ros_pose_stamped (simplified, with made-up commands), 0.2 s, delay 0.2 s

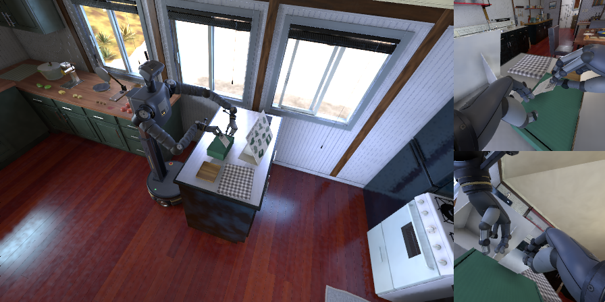R 591 32 164, 76 -11 -64, 64 -9 77, 0, tips 15 39 124, 23 50 125, 6 50 124, -10 43 56, -22 42 51. L 633 100 127, -32 -44 -84, -69 72 -11, 26, tips 15 -26 124, 24 -67 125, 6 -67 125, -9 -40 66, -21 -39 60. Base. Camera 918 -1187 1327, -15 67 -73, 96 26 4
right_pose: {position: {x: 0.5913, y: 0.0323, z: 0.1643}, orientation: {x: 0.685, y: 0.593, z: 0.277, w: 0.320}}
right_gripper: {position: 0.0000}
right_thumb: {thumb_x: 0.0152, thumb_y: 0.0392, thumb_z: 0.1238}
right_index: {index_x: 0.0231, index_y: 0.0499, index_z: 0.1251}
right_middle: {middle_x: 0.0061, middle_y: 0.0502, middle_z: 0.1242}
right_ring: {ring_x: -0.0099, ring_y: 0.0429, ring_z: 0.0562}
right_little: {little_x: -0.0217, little_y: 0.0417, little_z: 0.0511}
left_pose: {position: {x: 0.6330, y: 0.1002, z: 0.1265}, orientation: {x: 0.344, y: -0.895, z: 0.154, w: 0.238}}
left_gripper: {position: 0.0258}
left_thumb: {thumb_x: 0.0152, thumb_y: -0.0265, thumb_z: 0.1241}
left_index: {index_x: 0.0239, index_y: -0.0672, index_z: 0.1254}
left_middle: {middle_x: 0.0064, middle_y: -0.0673, middle_z: 0.1252}
left_ring: {ring_x: -0.0095, ring_y: -0.0405, ring_z: 0.0661}
left_little: {little_x: -0.0214, little_y: -0.0390, little_z: 0.0595}
base: {forward: 0.0000, left: 0.0000, turn_left: 0.000}

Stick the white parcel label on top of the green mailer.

right_pose: {position: {x: 0.5743, y: 0.0347, z: 0.1460}, orientation: {x: 0.685, y: 0.593, z: 0.277, w: 0.320}}
right_thumb: {thumb_x: 0.0154, thumb_y: 0.0502, thumb_z: 0.1198}
right_index: {index_x: 0.0213, index_y: 0.0427, index_z: 0.1221}
right_middle: {middle_x: 0.0057, middle_y: 0.0438, middle_z: 0.1203}
right_ring: {ring_x: -0.0101, ring_y: 0.0427, ring_z: 0.0560}
right_little: {little_x: -0.0210, little_y: 0.0408, little_z: 0.0517}
left_gripper: {position: 0.0259}
left_thumb: {thumb_x: 0.0152, thumb_y: -0.0270, thumb_z: 0.1245}
left_index: {index_x: 0.0239, index_y: -0.0671, index_z: 0.1255}
left_middle: {middle_x: 0.0063, middle_y: -0.0675, middle_z: 0.1252}
left_ring: {ring_x: -0.0095, ring_y: -0.0404, ring_z: 0.0661}
left_little: {little_x: -0.0213, little_y: -0.0390, little_z: 0.0601}
